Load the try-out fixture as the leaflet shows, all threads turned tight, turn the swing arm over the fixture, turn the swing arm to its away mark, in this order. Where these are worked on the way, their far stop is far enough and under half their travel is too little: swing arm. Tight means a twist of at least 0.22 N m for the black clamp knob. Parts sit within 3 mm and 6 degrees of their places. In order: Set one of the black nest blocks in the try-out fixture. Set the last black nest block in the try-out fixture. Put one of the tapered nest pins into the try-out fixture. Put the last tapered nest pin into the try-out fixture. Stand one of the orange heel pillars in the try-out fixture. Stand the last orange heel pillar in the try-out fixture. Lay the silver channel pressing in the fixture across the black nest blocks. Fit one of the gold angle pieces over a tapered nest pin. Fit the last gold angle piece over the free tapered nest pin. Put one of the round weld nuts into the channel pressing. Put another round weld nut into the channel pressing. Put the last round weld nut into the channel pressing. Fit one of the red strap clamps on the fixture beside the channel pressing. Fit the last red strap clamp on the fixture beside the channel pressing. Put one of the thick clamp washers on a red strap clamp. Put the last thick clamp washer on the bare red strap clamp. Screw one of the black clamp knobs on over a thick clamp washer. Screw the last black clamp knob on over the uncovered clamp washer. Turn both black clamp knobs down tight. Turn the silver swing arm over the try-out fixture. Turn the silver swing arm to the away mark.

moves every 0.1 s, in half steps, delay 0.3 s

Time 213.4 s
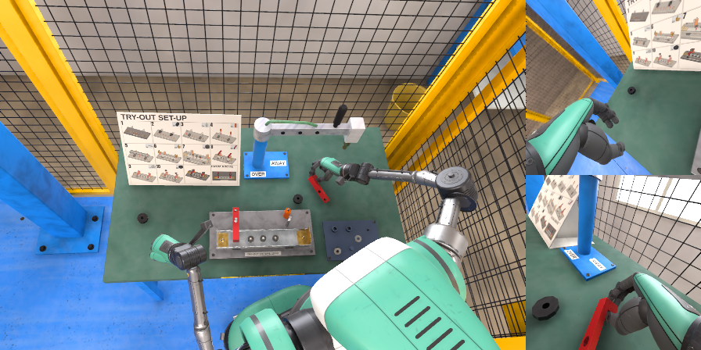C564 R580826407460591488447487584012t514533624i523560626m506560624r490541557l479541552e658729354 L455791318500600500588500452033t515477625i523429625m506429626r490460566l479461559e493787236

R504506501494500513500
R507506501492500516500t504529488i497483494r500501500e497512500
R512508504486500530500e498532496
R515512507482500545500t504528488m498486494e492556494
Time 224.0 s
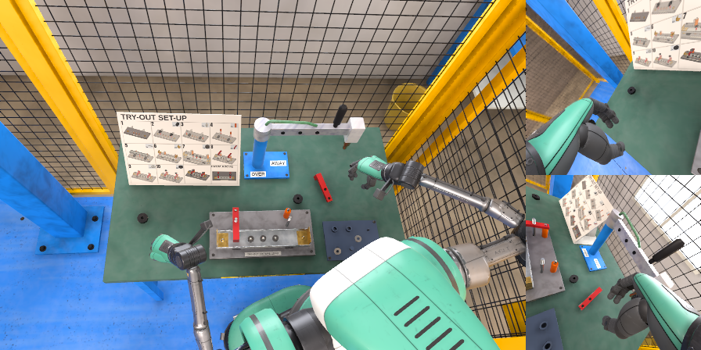C564 R603771376500600499434500575030t515524625i524569625m506569625r490540566l479539559e691709314 L455791318500600500588500452033t515477625i523429625m506429626r490460566l479461559e493787236

R475558534498568506500
R477552528499568507500
R480550525499566507500
R481550523502566507500e444556550
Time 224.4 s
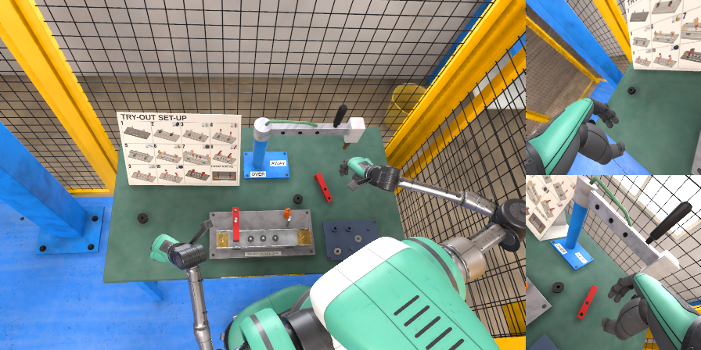C564 R597785385495600496472502596036t515522625i524572625m506572625r490540566l479539559e685721329 L455791318500600500588500452033t515477625i523429625m506429626r490460566l479461559e493787236

R481550523505566507500
R481550523505566507500
R482554519505566507500
R483550517508566506500
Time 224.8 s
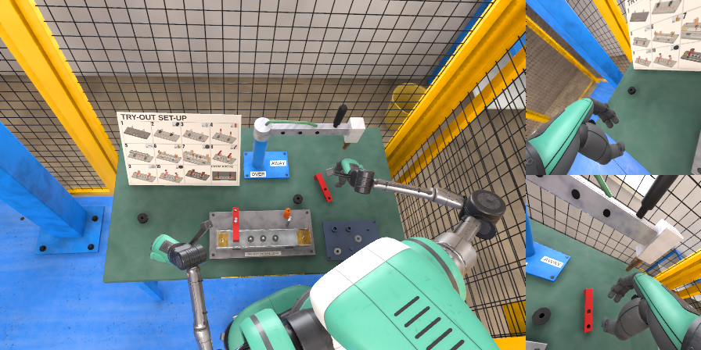C564 R592795390488599499521503598036t515521625i524572625m506572625r490540566l479539559e674735340 L455791318500600500588500452033t515477625i523429625m506429626r490460566l479461559e493787236

R487548513507566503500
R490546510506562502500
R492546506506554502500e444536511
R495542503504542501500
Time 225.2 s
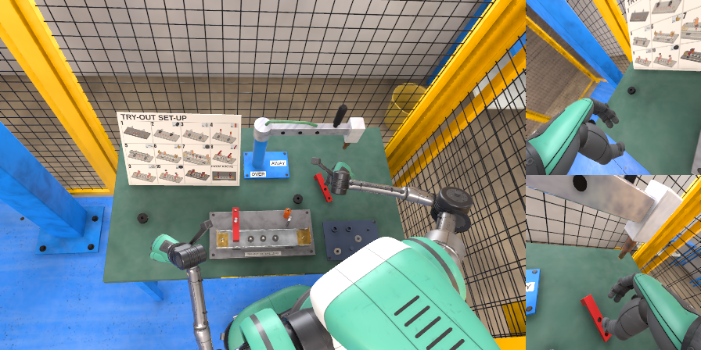C564 R588805395485598510565502576036t515521625i524572625m506572625r490540566l479539559e660748347 L455791318500600500588500452033t515477625i523429625m506429626r490460566l479461559e493787235

R499526502503524500500
R500512500502510501500
hold
hold
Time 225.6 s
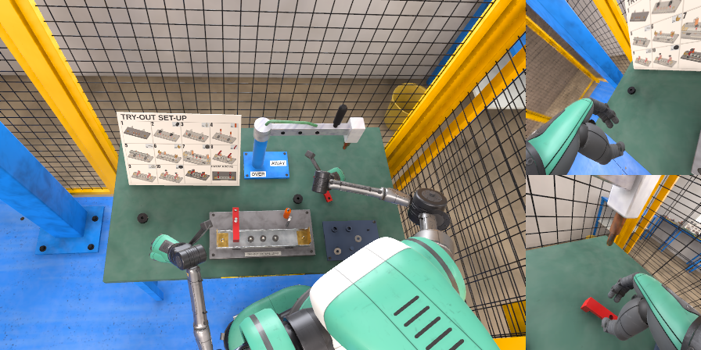C564 R586815398490598519590501544036t515521625i524572625m506572625r490540566l479539559e648757349 L455791318500600500588500452033t515477625i523429625m506429626r490460566l479461559e493787236

hold
R501526498
R501550498500498500500t500502500i500499500
R503550497m500499500
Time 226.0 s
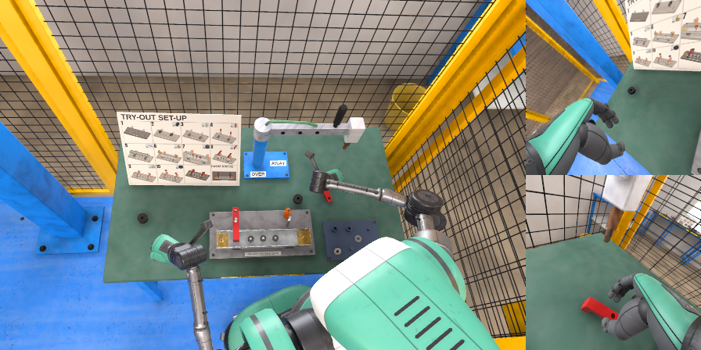C564 R586816398490597520592501540036t515521625i524572625m506572625r490540566l479539559e647758349 L455791318500600500588500452033t515477625i523429625m506429626r490460566l479461559e493787236

R501534498500498500500t500501500
R500518500
hold
hold
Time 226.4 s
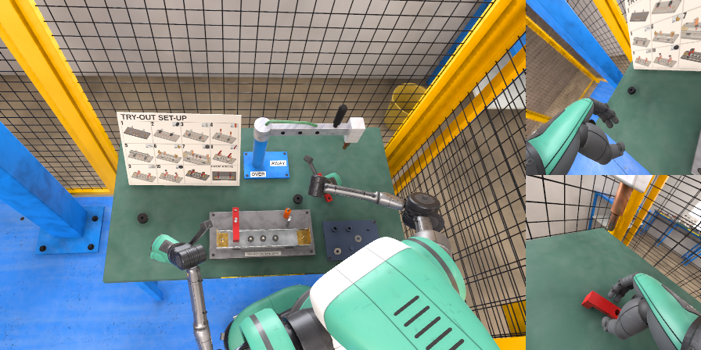C564 R586824397490597520591501541034t515523625i524571625m506572625r490540566l479539559e646760348 L455791318500600500588500452033t515477625i523429625m506429626r490460566l479461559e493787236

Rt500503500i500497500m500497500
Rt500509500i500492500m500492500
Rt500507500m500493500
Rt501509498i499496499m500496499r500500499l500500499
Rt502518494i499492497m500492496r500500497l500500497
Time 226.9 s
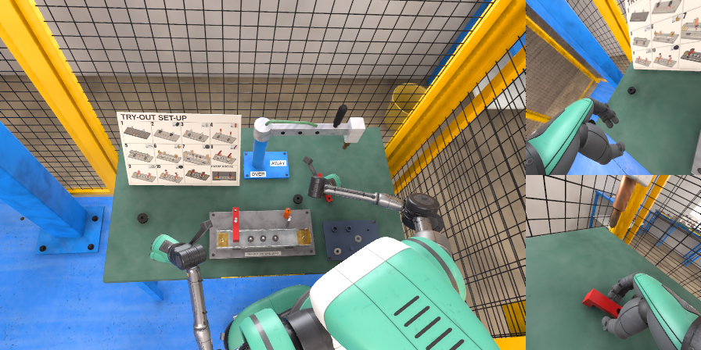C564 R586825397490597520591501541031t515524625i524570625m506570625r490540566l479539559e646761348 L455791318500600500588500452033t515477625i523429625m506429626r490460566l479461559e493787236

R498502499t503528488i498487495m499487494
Rt503528488i498485495m499486494r500500497
Rt503528488i498485495m499485494r500500497l501501498
Rl501501498
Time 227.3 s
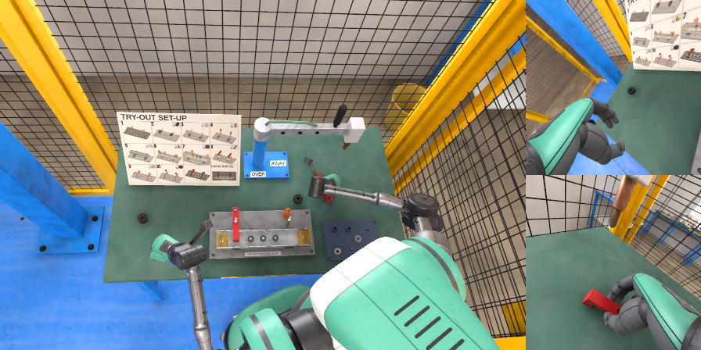C564 R586825397490597520591501541018t515532624i523564625m506564625r490540564l479540557e646761347 L455791318500600500588500452033t515477625i523429625m506429626r490460566l479461559e493787236

Rr500500497l501501498
Rr500500497l500500498
R500496500500498500500
R498476499498486499500r500501497l500500498
R495456496498470499500
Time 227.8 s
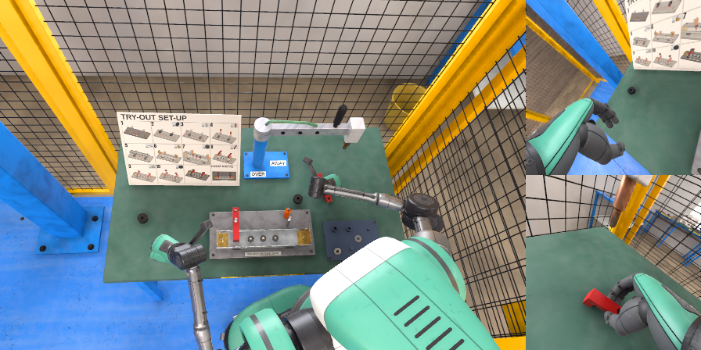C564 R586825397490597520591501541016t515533623i523564625m505564625r490540561l479541555e646761347 L455791318500600500588500452033t515477625i523429625m506429626r490460566l479461559e493787236

R492452491496452499500e543458504
R490458487496440499500r500501499l500501499e551454500
R487462484494436498500e551456495
R484464482495434496500e548460492
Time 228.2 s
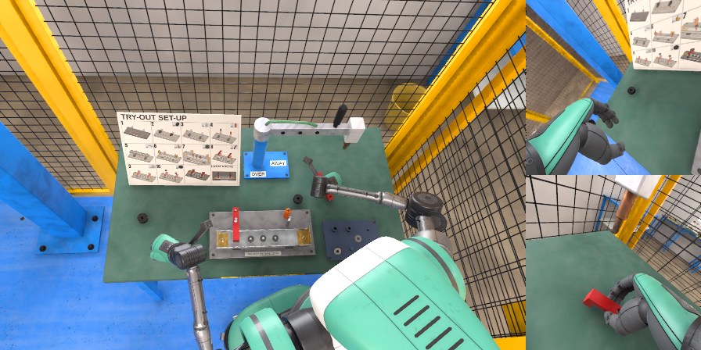C564 R586819397488598517583501555016t515533623i523564625m505564625r490541557l479541552e651756348 L455791318500600500588500452033t515477625i523429625m506429626r490460566l479461559e493787236

R479464478497434497500t502527488r499501499e544460490
R476466473497434495500e539462490
R474462469498434496500
R471464463498434496500
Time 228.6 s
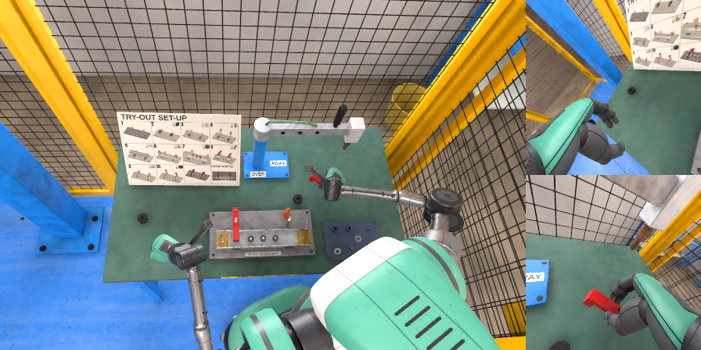C564 R583812393484598508553502585016t515533624i523564625m505564625r490542557l478542551e659749347 L455791318500600500588500452033t515477625i523429625m506429626r490460566l479461559e493787235

R467462458499434494500
R463462454501434496500
R459466446503434497500
R456468441503434497500
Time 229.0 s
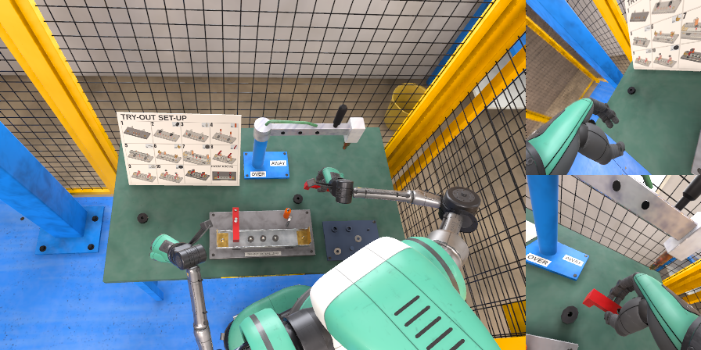C564 R577803384487599497499503600016t515533623i523564625m505564625r490542556l478542551e668741345 L455791318500600500588500452033t515477625i523429625m506429626r490460566l479461559e493787235

R452474435501434496500
R452480432501434498500
R453486434501434498500e491492511
R457494439503434497500e485494516
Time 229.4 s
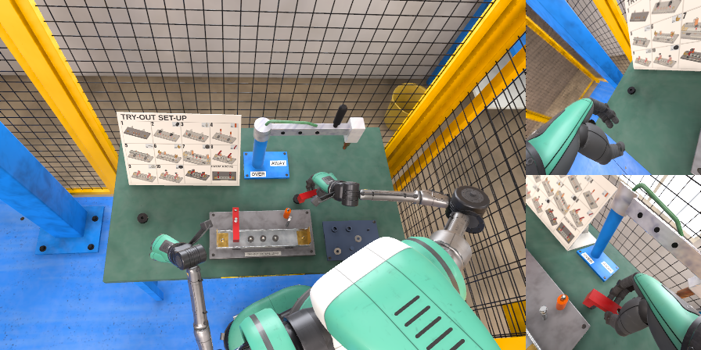C564 R569797374492600495456502590016t515533623i523564625m505564625r490542556l478542551e669738344 L455791318500600500588500452033t515477625i523429625m506429626r490460566l479461559e493787235

R462500448504434498500
R467508458504434498500
R471512466506434499500
R476516475507438501500
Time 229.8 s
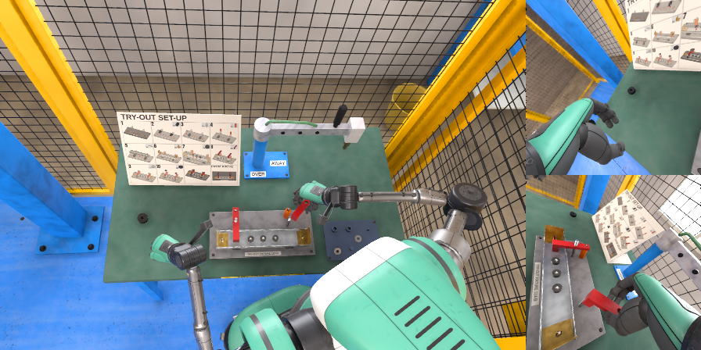C564 R560793359498600494418502558016t515533623i523564625m505564625r490542556l478542551e667737347 L455791318500600500588500452033t515477625i523429625m506429626r490460566l479461559e493787235

R481526482507448501500
R489532488504460501500
R494522495502478501500
R497510497500492500500
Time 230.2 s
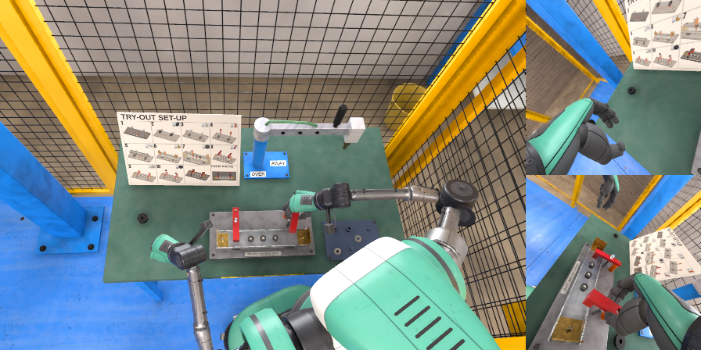C564 R554795352501600499401501512016t515533623i523564625m505564625r490542556l478542551e662739349 L455791318500600500588500452033t515477625i523429625m506429626r490460566l479461559e493787235

hold
hold
hold
R502504501497498500500
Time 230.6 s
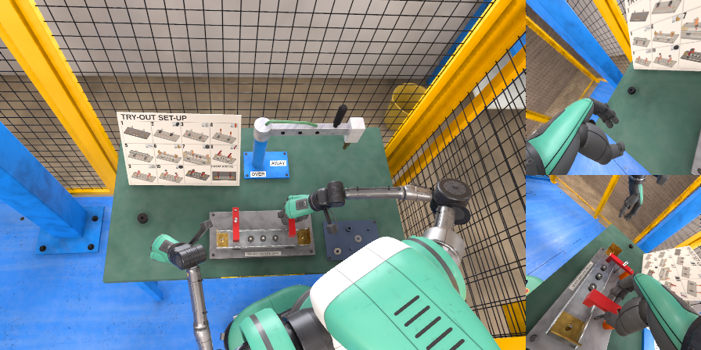C564 R552800350500600501400500493016t515533623i523564625m505564625r490542556l478542551e659741351 L455791318500600500588500452033t515477625i523429625m506429626r490460566l479461559e493787235

R502508501494498501500
R500510500494498501500
R501510498
R501510498t501527489i498485495r500501500
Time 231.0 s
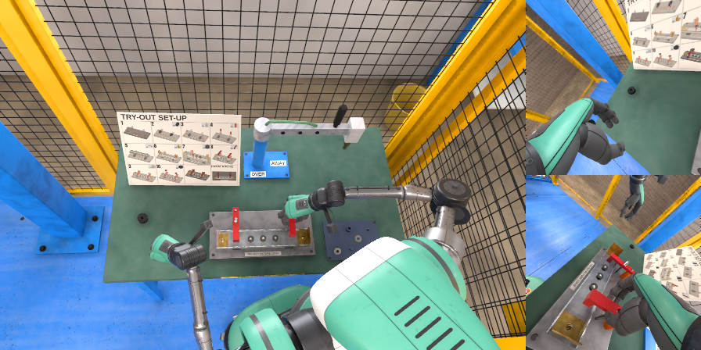C564 R552801350500600499400500492016t515533623i523564625m505564625r490542556l478542551e659741351 L455791318500600500588500452033t515477625i523429625m506429626r490460566l479461559e493787235

R501510498
R500508500
R500504500
hold
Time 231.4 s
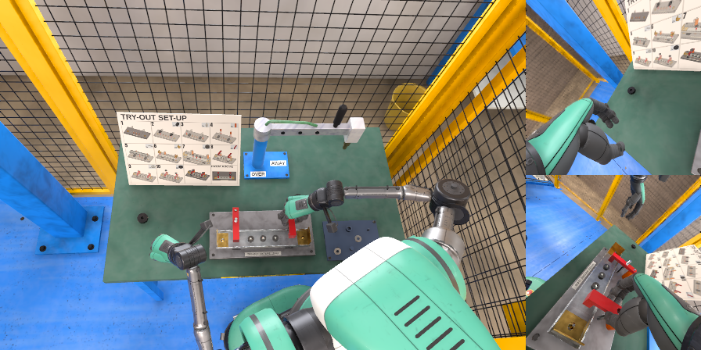C564 R552803350500600498400500491016t514533623i523564625m505564625r490543556l478542551e659741351 L455791318500600500588500452033t515477625i523429625m506429626r490460566l479461559e493787235

hold
R498512499
R500524500
R500528500
R501526498
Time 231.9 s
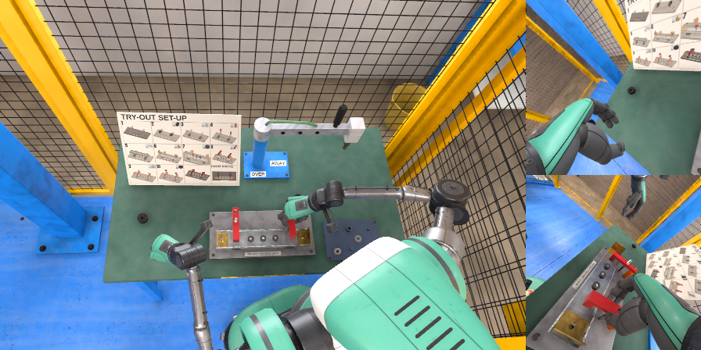C564 R552804350500600498400500491016t514533624i523563625m505564625r490543556l478542551e659742350 L455791318500600500588500452033t515477625i523429625m506429626r490460566l479461559e493787235

R500520497
R500516500t502521492i499489496m500489495
Rt501507498i500496499m500496499
Rt500499500i500501500m500501500
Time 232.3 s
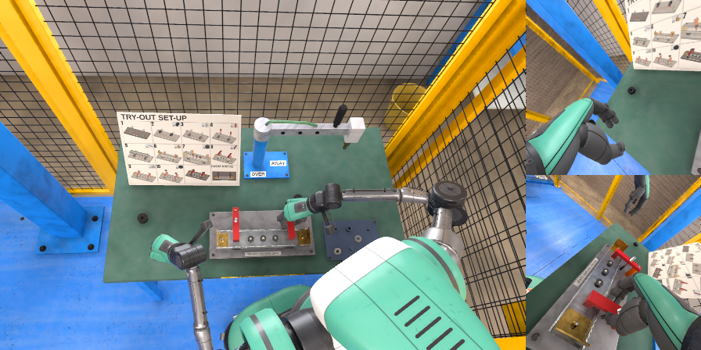C564 R552809350500600497400500491016t514532624i523563625m505564625r490543556l478542551e658744350 L455791318500600500588500452033t515477625i523429625m506429626r490460566l479461559e493787235

Rt500499500i500502500
Rt500499500i500502500m500502500
Rt500498500i500502500m500502500
Rt500497500i500503500m500504500
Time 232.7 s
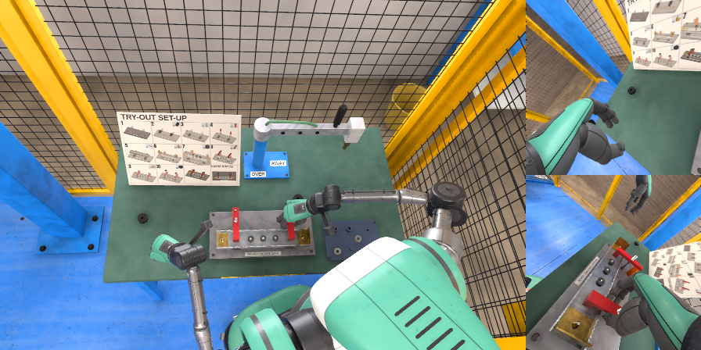C564 R552811350500600498400500491019t514531624i523564625m505565625r490543556l478542551e658745350 L455791318500600500588500452033t515477625i523429625m506429626r490460566l479461559e493787235

hold
Rt501496500i500501500m500501500r500498504l500499503
Rr500499503
Rm501499500r500497504l501497504
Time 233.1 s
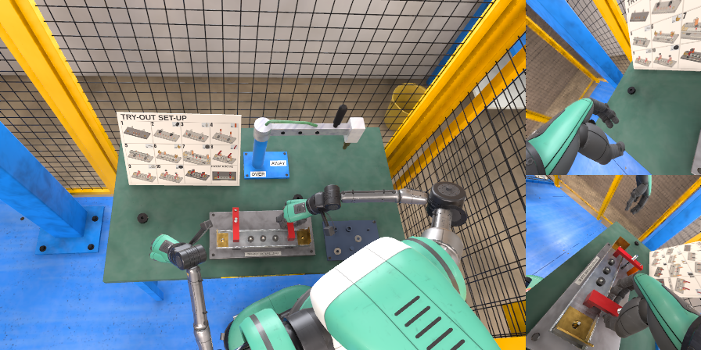C564 R552811350500600498400500491025t514528624i523567625m505568625r490543556l478542551e658745350 L455791318500600500588500452033t515477625i523429625m506429626r490460566l479461559e493787235

Ri500501500m501500500r500499505l501498503
Rl501499503
Rr500501503
Rr500500502l500500502
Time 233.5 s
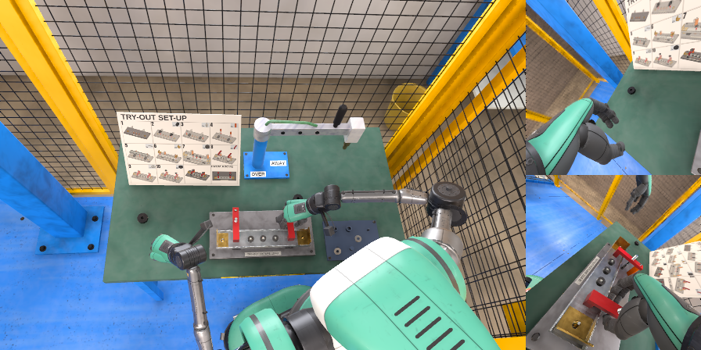C564 R552811350500600498400500491029t514525624i523568625m506569625r490540561l479539556e658745350 L455791318500600500588500452033t515477625i523429625m506429626r490460566l479461559e493787235

R500498500t501498500i500502500m500502500r500500502l500500502
R500476500
R500450500r500500501e505474507
R499438502
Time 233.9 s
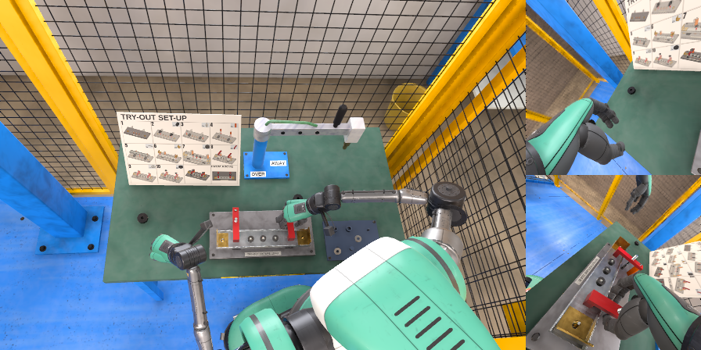C564 R552810350500600498400500491030t515524624i523569625m506569625r490540565l479539558e658745350 L455791318500600500588500452033t515477625i523429625m506429626r490460566l479461559e493787235

R498442499
R500464500
hold
hold
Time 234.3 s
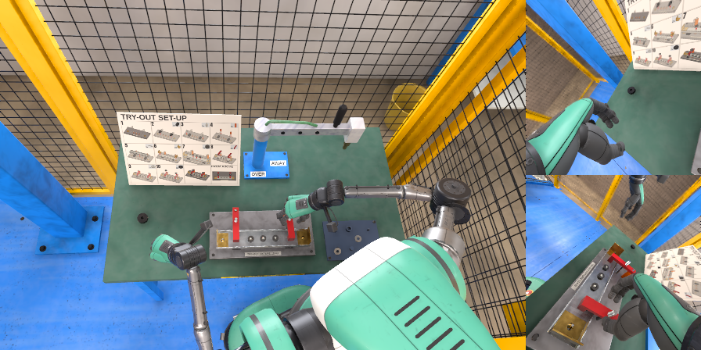C564 R552800350500600498400500491033t515523624i523571625m506571625r490540566l479539559e659741351 L455791318500600500588500452033t515477625i523429625m506429626r490460566l479461559e493787235

hold
B499502497
B497508490
B495516479
B492524469
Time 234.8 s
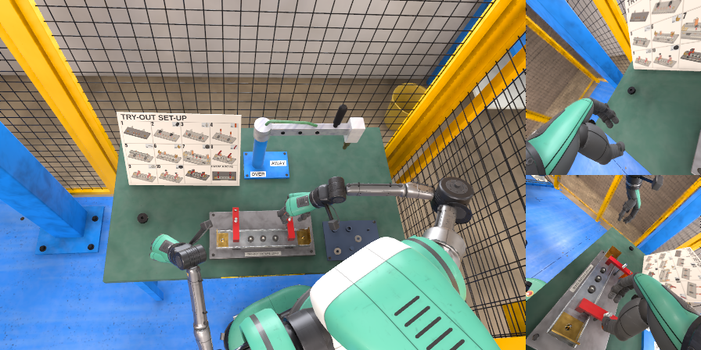C564 R552797350500600498400500491033t515523624i523571625m506571625r490540566l479539559e660739351 L455791318500600500588500452033t515477625i523429625m506429626r490460566l479461559e493787235

B490532460
B488538453
B487541448
B487543445
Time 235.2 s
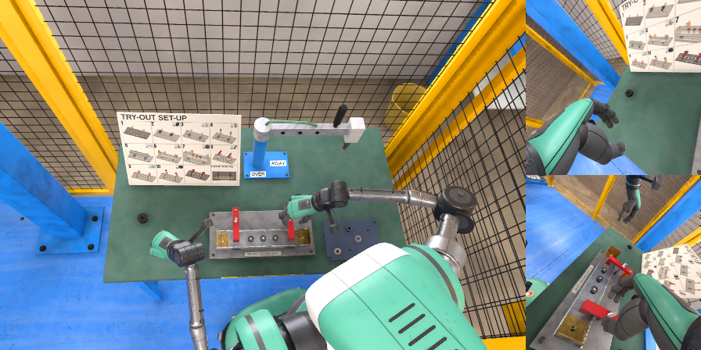C564 R553797346500600497400500498033t515523624i523571625m506571625r490540566l479539559e659739335 L454791321500600499584500446033t515477625i523429625m506429626r490460566l479461559e483787236

B487543445
R499502502 B487541448
B489537454
B490532461
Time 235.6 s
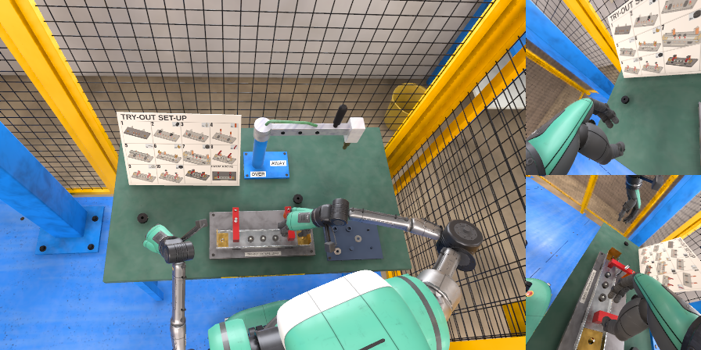C564 R552797335500600498401500514033t515523624i523571625m506571625r490540566l479539559e655739308 L449791327500600500574500433033t515477625i523429625m506429626r490460566l479461559e465787238

B492524469
B495516480
B498507491
hold
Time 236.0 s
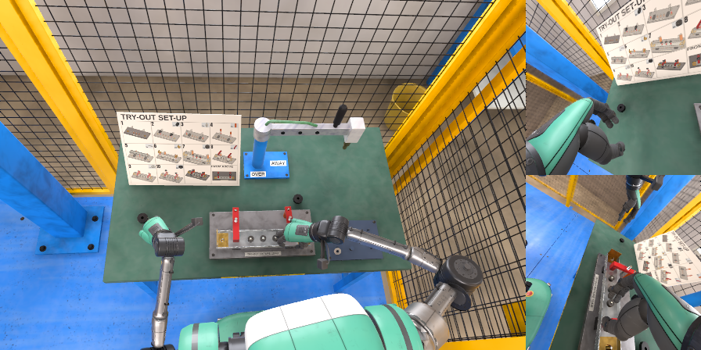C564 R549796327500600498403500526033t515523624i523571625m506571625r490540566l479539559e650739291 L447791331500600500566500425033t515477625i523429625m506429626r490460566l479461559e454787241

hold
hold
hold
hold
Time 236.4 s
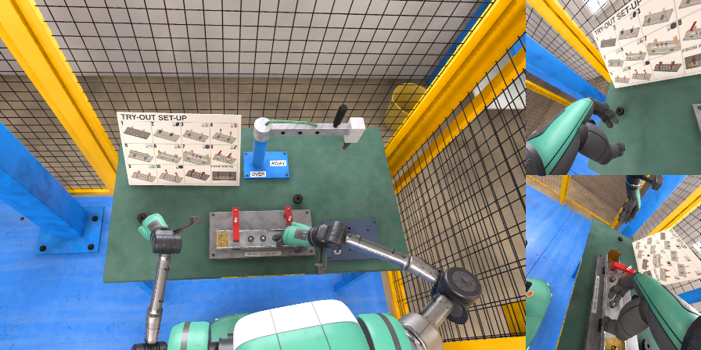C564 R548797326500600498405500530033t515523624i523571625m506571625r490540566l479539559e648739285 L446791333500600500563500422033t515477625i523429625m506429626r490460566l479461559e450787242

hold
hold
hold
R548516501513500497500t500496500i500504500m500504500
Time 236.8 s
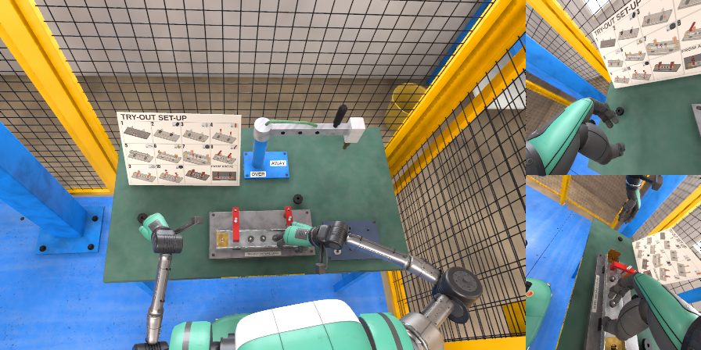C564 R548797326499600498405500530033t515523624i523571625m506571625r490540566l479539559e648739285 L446791333500600500563500422033t515477625i523429625m506429626r490460566l479461559e450787242

R594528502525500495500
R611532503531502494500
R611534506533506494500
R608538510536508493500
